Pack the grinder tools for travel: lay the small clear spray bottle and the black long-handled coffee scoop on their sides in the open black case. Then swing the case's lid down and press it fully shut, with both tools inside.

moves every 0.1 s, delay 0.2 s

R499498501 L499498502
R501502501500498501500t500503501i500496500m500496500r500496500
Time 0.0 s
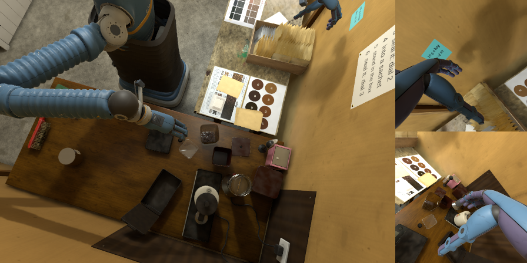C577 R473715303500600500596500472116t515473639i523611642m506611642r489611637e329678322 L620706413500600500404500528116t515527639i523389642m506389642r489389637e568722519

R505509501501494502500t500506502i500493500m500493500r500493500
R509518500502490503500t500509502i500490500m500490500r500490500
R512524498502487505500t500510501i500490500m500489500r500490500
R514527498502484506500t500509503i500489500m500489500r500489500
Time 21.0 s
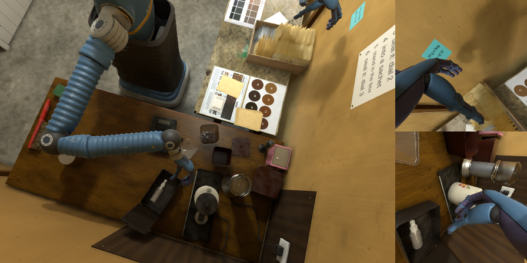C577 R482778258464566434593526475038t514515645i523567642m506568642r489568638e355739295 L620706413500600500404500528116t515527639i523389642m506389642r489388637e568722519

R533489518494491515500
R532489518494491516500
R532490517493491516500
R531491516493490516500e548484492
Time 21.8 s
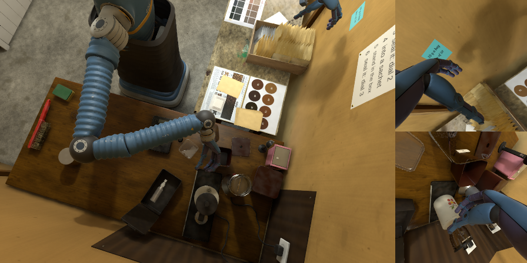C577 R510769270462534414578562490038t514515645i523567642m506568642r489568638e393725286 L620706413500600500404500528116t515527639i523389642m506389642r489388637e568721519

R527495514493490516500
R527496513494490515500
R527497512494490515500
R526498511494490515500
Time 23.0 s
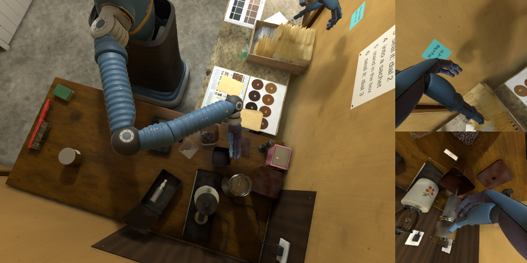C577 R543767282493491401527596490038t514515645i523567642m506568642r489568638e436712290 L620706413500600500404500528116t515527639i523389642m506389642r489388637e568722519

R515501509494491515500
R514501508494491515500
R513501508493490515500e519493508
R512502508493490515500
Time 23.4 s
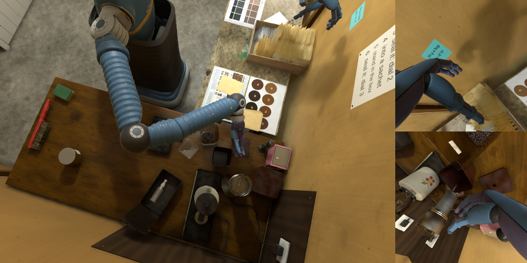C577 R552768286512481403505598482038t514515645i523567642m506568642r489568638e445710293 L620706413500600500404500528116t515527639i523389642m506389642r489388637e568722519

R511502508493490516500e513498505
R510502507493491516500e510509502
R509502507493491515500e508510501
R509503507493490515500e507510501
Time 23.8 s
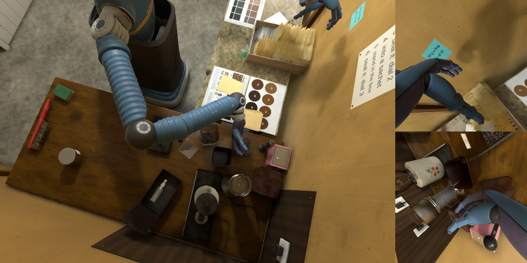C577 R558770289531476408486595471038t514515645i523567642m506568642r489568638e450708296 L620706413500600500404500528116t515527639i523389642m506389642r489388637e568722518

R508502507493490515500e503510499
R507505506493491515500e504510499
R507502506492491515500e501511499
R506502506492490515500e501510499
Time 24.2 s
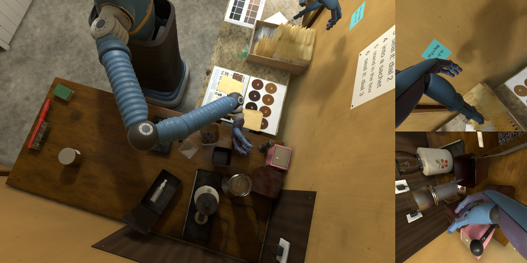C577 R563772292549476416471586459038t514515645i523567642m506568642r489568638e451711295 L620706413500600500404500528116t515527639i523389642m506389642r489388637e568722518

R504504506493490516500e498508498
R504502505493491515500e497510498 Le500501496
R504502505493491515500e496511497
R504503506492490515500e495513497
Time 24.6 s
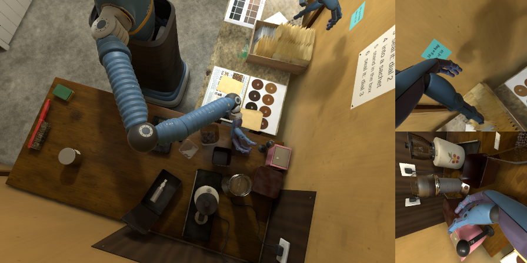C577 R567774294565481426460573445038t514515645i523567642m506568642r489568638e450714295 L620706413500600500404500528116t515527639i523389642m506389642r489388637e568722518

R504503506492490515500e495509497
R503502505493491515500e494507497
R503507505493491516500e495511497
R505501504493490515500e496503499
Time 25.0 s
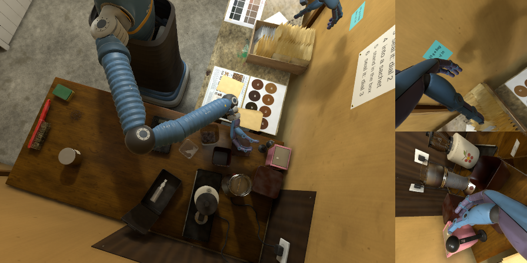C577 R569776297577489438454557432038t514515645i523567642m506568642r489568638e447717293 L620705413500600500404500528116t515527639i523389642m506389642r489388637e568721519

R504503505493490515500e497502499
R505502505493490515500e495506498
R505507505493490515500e496509498
R507502504493490515500
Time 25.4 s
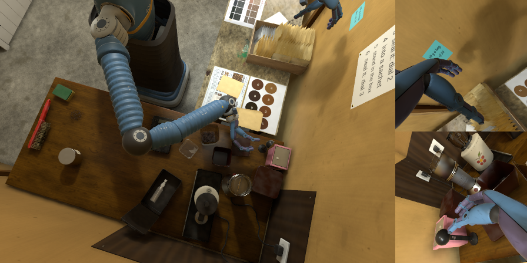C577 R572779299586501450453539421038t514515645i523567642m506568642r489568638e444719292 L620706413500600500404500528116t515527639i523389642m506389642r489388637e568721519

R506503505493490515500
R506503504493490515500
R507504503493490515500
R508505503494491514500
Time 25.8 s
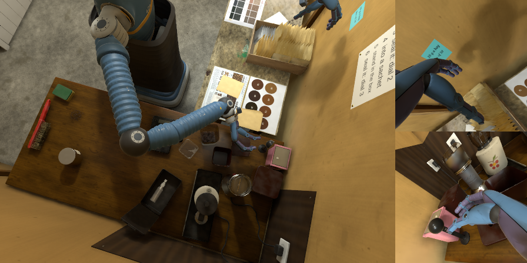C577 R575783301591517461458520411038t514515645i523567642m506568642r489568638e442719291 L620706413500600500404500528116t515527639i523389642m506389642r489388637e568722519

R509505502495491513500
R509506502495492511500
R508504500496494508500
R506504500498496506500
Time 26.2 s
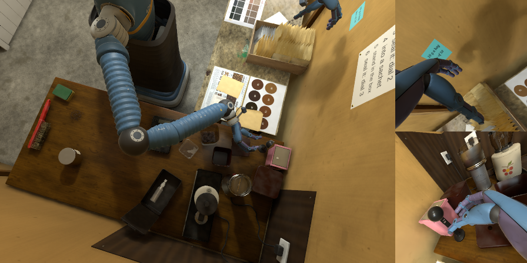C577 R579787302590532471468505405038t514515645i523567642m506568642r489568638e442716291 L620706413500600500404500528116t515527639i523389642m506389642r489388637e568722519

R503502500499498504500
hold
hold
hold
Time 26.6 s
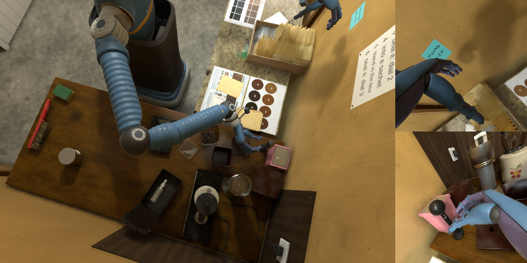C577 R581789302589538475473500404038t514515645i523567642m506568642r489568638e443715292 L620706413500600500404500528116t515527639i523389642m506389642r489388637e568722519

R507501498t500502500i500496500m500497500r500497500
R515504495500499499500t500503500m500496500
R520506494t500503500i500497500r500497500
R520506495i500498500m500499500
R517505495t501508500i500496498m500498499e520503507
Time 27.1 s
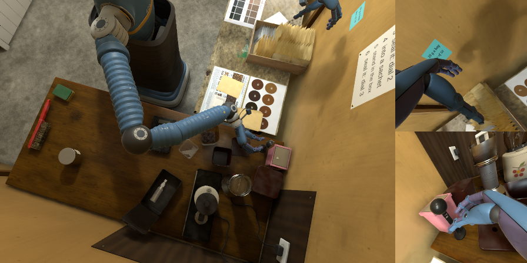C577 R584791301589538475473500404033t515516645i523564642m506565642r489566638e446716293 L620706413500600500404500528116t515527639i523389642m506389642r489388637e568721519

R512503496t500501500i500501500m501500500e516501506
R507500498i500502500
hold
hold
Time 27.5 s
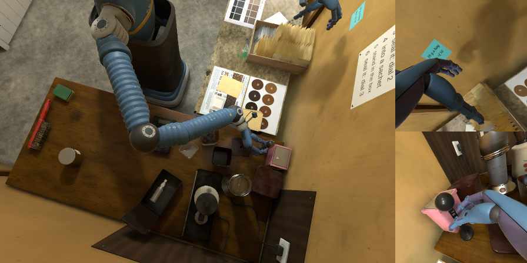C577 R592794298590537476474500403025t515522645i523561641m506563642r489565638e452716295 L620706413500600500404500528116t515527639i523389642m506389642r489388637e568722519

hold
hold
Rt500502499i500497500m500497500r500496500
Rt500504499i500496500m500495500r500495500
Rt500504500i500496500r500495500
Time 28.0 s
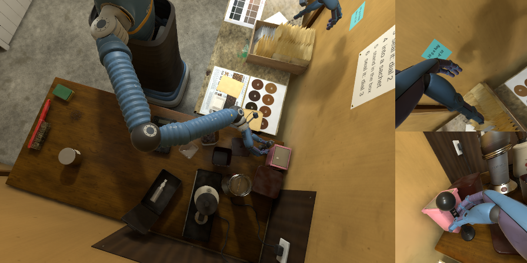C577 R592794298589537476474500404030t515519645i523564642m506564642r489565638e453716295 L620706413500600500404500528116t515527639i523389642m506389642r489388637e568721519

Rt500505500i500496500m500495500r500495500
Rt500505500i500496500m500495500r500495500
Ri500496500m500495500r500495500
Rt500504500i500496500m500495500r500495500
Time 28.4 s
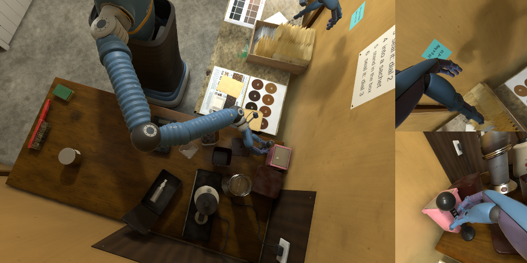C577 R592794298590537476474500404020t515524644i523560642m506559642r489559638e453716295 L620706413500600500404500528116t515527639i523389642m506389642r489388637e568721519

Rt500504499i500496500m500495500r500495500
Rt500504499i500495500m500495500r500495500
Rt500499500i500495500m499499500r500494500
Ri500495500r500500499
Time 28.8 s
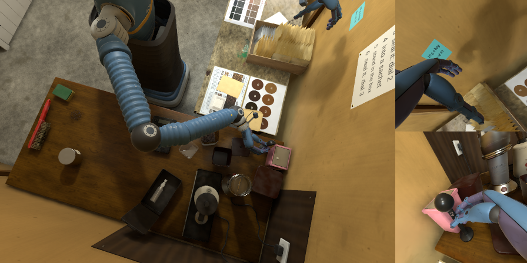C577 R592794298589537476474500404010t515529644i523554642m507552642r489552638e453716295 L620706413500600500404500528116t515527639i523389642m506389642r489388637e568721519

Ri500495500
Rt500501500i500497500m500499499r500499500
Rt500509500i499498499m500497499r501500500
Rt501517499i498495497m500495498r500499500
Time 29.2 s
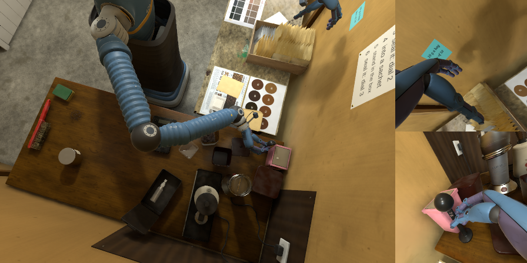C577 R592794298589537476474500404007t515528644i523549642m506552643r489550637e453716295 L620706413500600500404500528116t515527639i523389642m506389642r489388637e568721519

Rt502522498i498492495m500494497r500497499
Rt502519498i498491495r500498499
Rt502519498i498489495m500492497r500497499
hold
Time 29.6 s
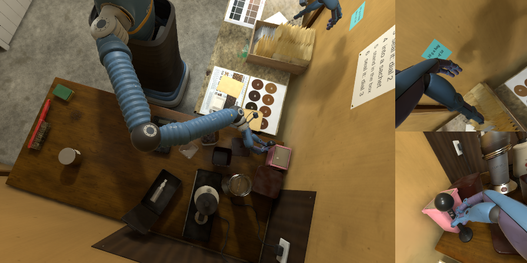C577 R592794298590537476474500404004t515531644i523549642m506551642r489550637e453716295 L620706413500600500404500528116t515527639i523389642m506389642r489388637e568721519

hold
R493488502501501498500
R487479503503502496500
R483474503506503491500
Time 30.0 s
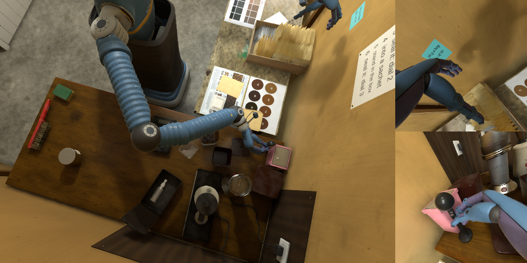C577 R592794298589537476474500404003t515532644i523549642m506551643r489549637e453716295 L620706413500600500404500528116t515527639i523389642m506389642r489388637e568721519

R482477501508504487500
R483482500509505485500
R485487500509505485500
R487490499510506484500
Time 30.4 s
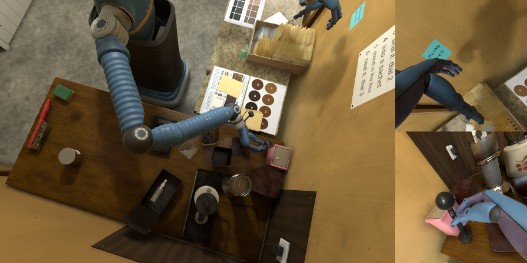C577 R586785299592529474470511405003t515532644i523549642m506550643r489548637e444716292 L620706413500600500404500528116t515527639i523389642m506389642r489388637e568721519

R488492499510506484500
R489492498510506484500
R490493498510505484500
R491493498510505484500e498507499
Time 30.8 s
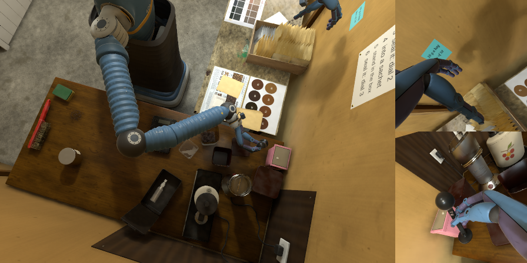C577 R582781298594514470467529410003t515532644i523549642m506550643r489548637e438720290 L620706413500600500404500528116t515527639i523389642m506389642r489388637e568721519

R491494498510506484500
R493493498510506484500
R493491498509506484500
R493492498509506485500
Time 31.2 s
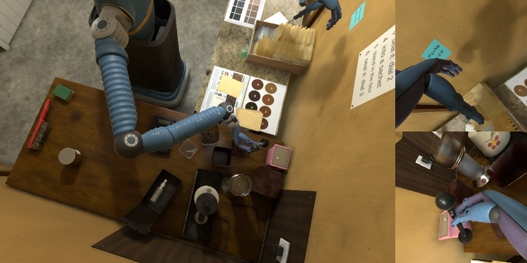C577 R577778296593495462470551420003t515532644i523549642m506550643r489548637e436723289 L620706413500600500404500528116t515527639i523389642m506389642r489388637e568722518

R494492498510506485500
R495493498510505484500
R495492498510506484500
R496492497510506484500
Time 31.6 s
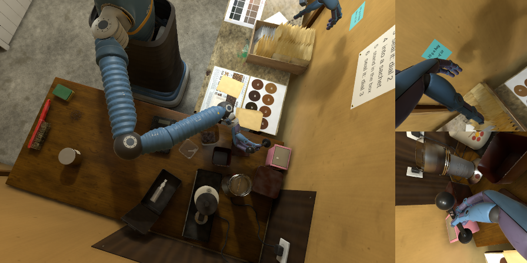C577 R574774294586481453477568431003t515532644i523549642m506550643r489548637e434726289 L620706413500600500404500528116t515527639i523389642m506389642r489388637e568722518

R496491497510506485500
R497491497510506485500
R497490497510506484500e504503501
R497490498509506484500e504503501
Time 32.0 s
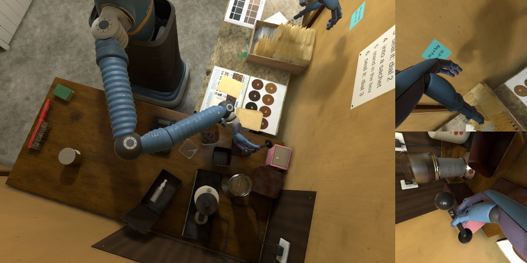C577 R572771292576471442489582444003t515532644i523549642m506550643r489548637e434729288 L620706413500600500404500528116t515527639i523389642m506389642r489388637e568722518

R496490498509506485500e504503501
R494492498510506485500
R494491498510506484500
R493490498510506484500
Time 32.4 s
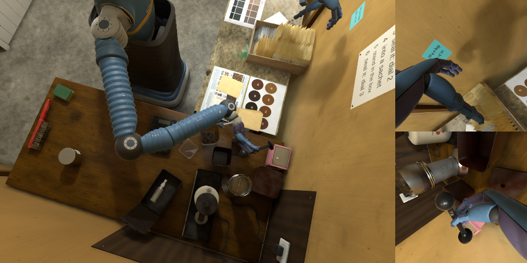C577 R570768290563464431504590456003t515532644i523549642m506550643r489548637e434730289 L620706413500600500404500528116t515527639i523389642m506389642r489388637e568721519

R492490499510506485500
R490490499510507485500
R489490499510507485500
R488491500510506484500
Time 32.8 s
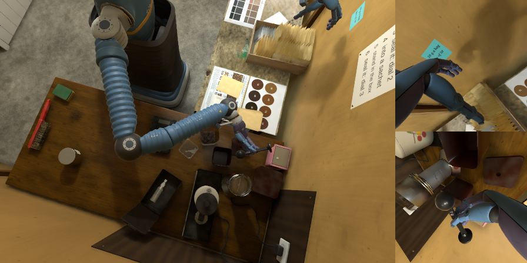C577 R567765288548463421521593469003t515532644i523549642m506550643r489548637e433732288 L620706413500600500404500528116t515527639i523389642m506389642r489388637e568722519

R488491500510506484500
R487490500510507485500
R486489499509507485500e495499499
R484490500509507485500
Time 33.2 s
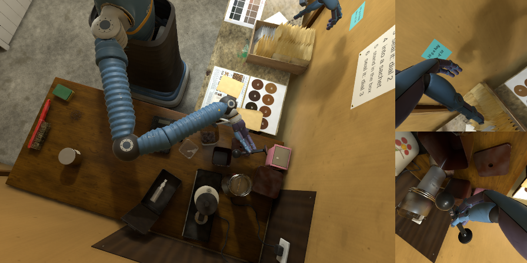C577 R562763287534466412537591479003t515532644i523549642m506550643r489548637e431733288 L620706413500600500404500528116t515527639i523389642m506389642r489388637e568722519

R484490500510506484500
R483491501510506485500
R482490500510507485500
R482489501510507485500
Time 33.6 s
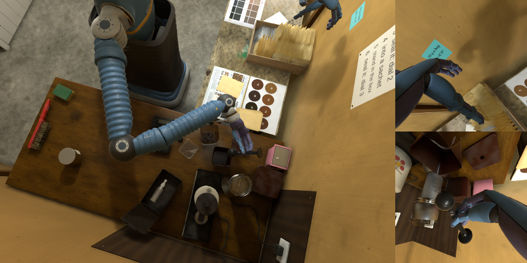C577 R554759286517475405557581489003t515532644i523549642m506550643r489548637e427733287 L620706413500600500404500528116t515527639i523389642m506389642r489388637e568721519

R481489501510507484500
R480490500510507484500
R479490500510507485500
R479491499509507485500t501519498m499492496
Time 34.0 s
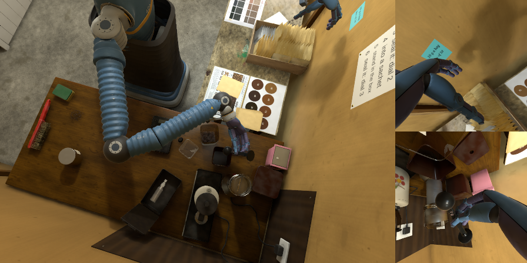C577 R546757285503488401573568494003t515532644i523549642m506550643r489548637e421733286 L620706413500600500404500528116t515527639i523389642m506389642r489388637e568722519

R478492499509506485500
R478492498510506485500
R477492497510506485500
R476494495510507484500
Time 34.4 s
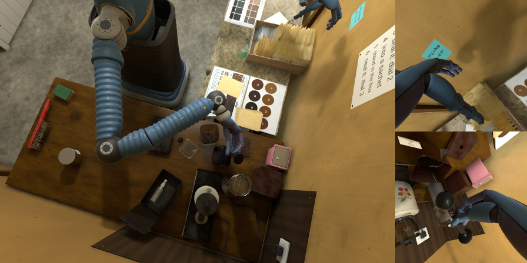C577 R537755284492503400585552495003t515532644i523549642m506550642r489548637e413733285 L620706413500600500404500528116t515527639i523389642m506389642r489388637e568722519

R475495494510507484500
R474497493510506485500
R474498492510506485500
R473499490510506484500
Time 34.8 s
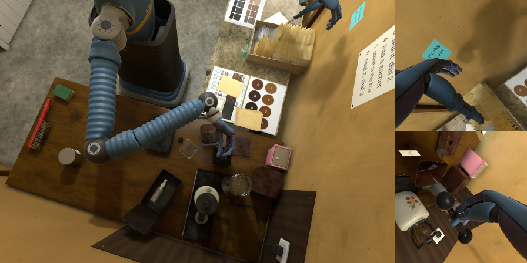C577 R528754282486518403594534493003t515531644i523549642m505550642r489548637e402733285 L620706413500600500404500528116t515527639i523389642m506389642r489388637e568722519

R472500489509506484500
R470503487509506484500
R469505485510505484500
R468507482510505484500
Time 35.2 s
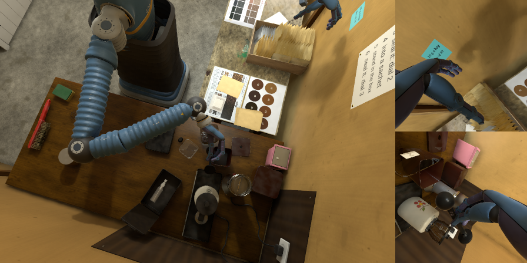C577 R517755278484536408598514488003t515531644i523549642m505550642r489548637e386731286 L620706413500600500404500528116t515527639i523389642m506389642r489388637e568722519

R466509480510505484500e453497512
R465513477510505484500e451499515
R463516474509505484500
R461518472509505484500
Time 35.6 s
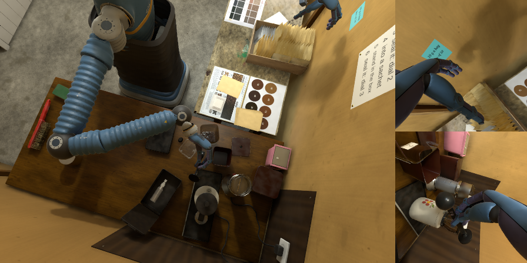C577 R504759272487552415598493481003t515531644i523549642m505550642r489548637e366729291 L620706413500600500404500528116t515527639i523389642m506389642r489388637e568722519

R460521471510505484500
R460522470510505484500
R461522470510505484500e460502523
R461522472510505484500e464506523
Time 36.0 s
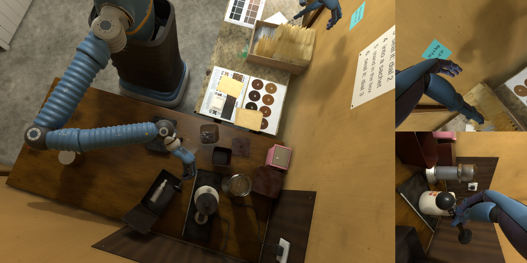C577 R489768261495565425592475472003t515531644i523549642m505550642r489548637e345728299 L620706413500600500404500528116t515527639i523389642m506389642r489388637e568722519

R463521474510504485500e468508522
R466519478509503487500
R472517483508502490500
R478513488507501492500
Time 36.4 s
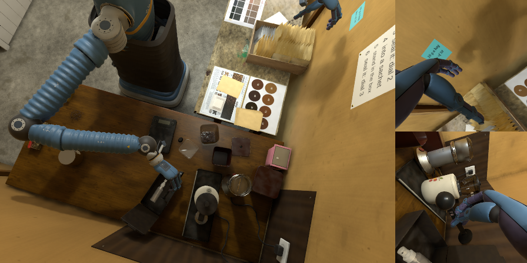C577 R474779249506576435582460460003t515531644i523549642m505550642r489548637e328729309 L620706413500600500404500528116t515527639i523389642m506389642r489388637e568722519

R484509493505501494500
R491504497503501497500
R497500500501500499500
hold
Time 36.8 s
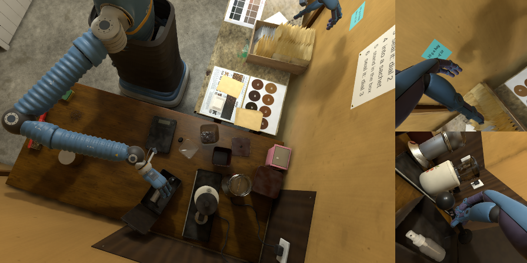C577 R463787242516582445575453452003t515531644i523549642m505550642r489548637e320731316 L620706413500600500404500528116t515527639i523389642m506389642r489388637e568722519

hold
hold
R497505498499499498500
R495513494499498496500
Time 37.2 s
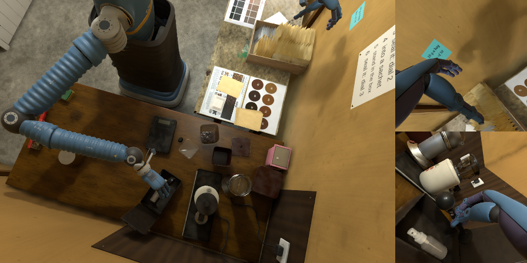C577 R463788241517582446574453452003t515531644i523549642m505550642r489548637e319731316 L620706413500600500404500528116t515527639i523389642m506389642r489388637e568722519

R494520493499497496500
R495522494
R497521497
R499517500
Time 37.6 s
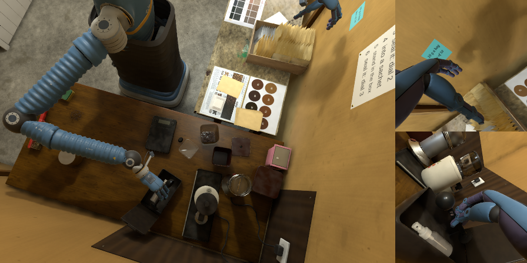C577 R461794239522581445574450455003t515531644i523549642m505550642r489548637e318735317 L620706413500600500404500528116t515527639i523389642m506389642r489388637e568722519

R499514501e503513498
R499511501e503511498
R499505501
hold
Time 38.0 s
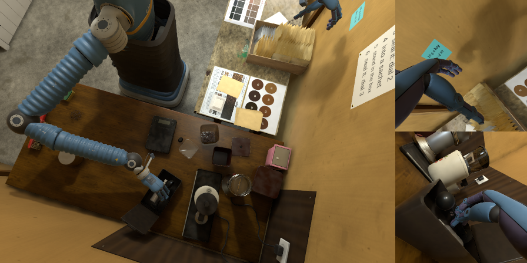C577 R461802238522581445573449455003t515531644i523549642m505550642r489548637e319739317 L620706413500600500404500528116t515527639i523389642m506389642r489388637e568722519

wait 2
Rt500514499i498491496m500494497
Rt500505500i499497499m500498499r500499500
Rt500499500i500501500m500501500r500501500
hold
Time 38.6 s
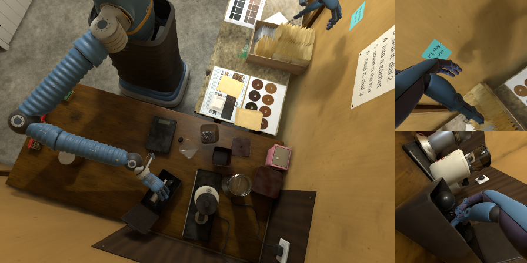C577 R461804238522581445574449455003t515531644i524549642m505550642r489548637e319741317 L620706413500600500404500528116t515527639i523389642m506389642r489388637e568722519

Ri500501500m500501500r500502500
Rt500499500r500502500
Rt500497500i500503499m500503499r500504500
Rt500495500i500505499m500504499r500504500
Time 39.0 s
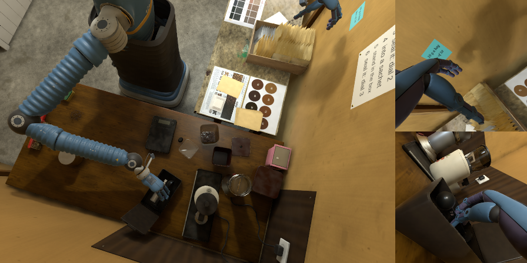C577 R461804238522581445574449455007t515530644i524551643m505552643r489549637e319741317 L620706413500600500404500528116t515527639i523389642m506389642r489388637e568722519

Ri500504500
Rt500498500i500504500m500503500r500505500
R500497501
R500494501i500501500
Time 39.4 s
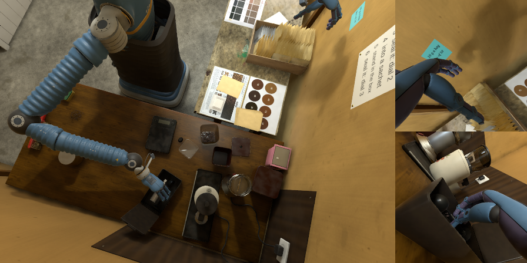C577 R461804238522581445574449455014t515526644i524555642m505556642r489553637e319741317 L620706413500600500404500528116t515527639i523389642m506389642r489388637e568722519

R500489501t500501500
R499483501
R499479501
R499476501
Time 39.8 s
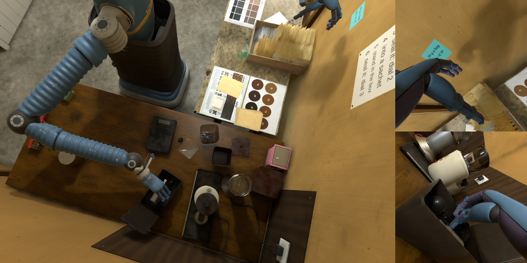C577 R461801238522581445573449455016t515526644i524557642m505557642r489557637e319740317 L620706413500600500404500528116t515527639i523389642m506389642r489388637e568722519

R500474501
R499476501r500500501
R499479501
R499486501
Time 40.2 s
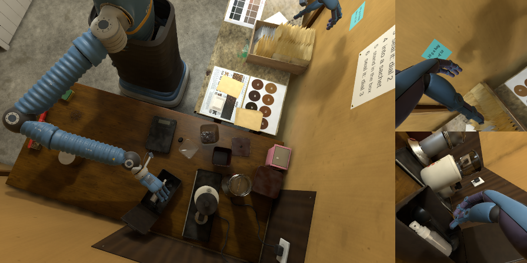C577 R461792238522581445574449455015t515527644i523557642m505557642r489557637e318735318 L620706413500600500404500528116t515527639i523389642m506389642r489388637e568722519

hold
hold
R500498501
hold
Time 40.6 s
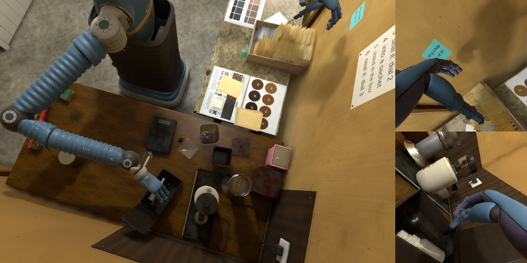C577 R461788238522581445574450455015t515527644i523557642m505557642r489557638e317732318 L620706413500600500404500528116t515527639i523389642m506389642r489388637e568722519

hold
hold
hold
hold
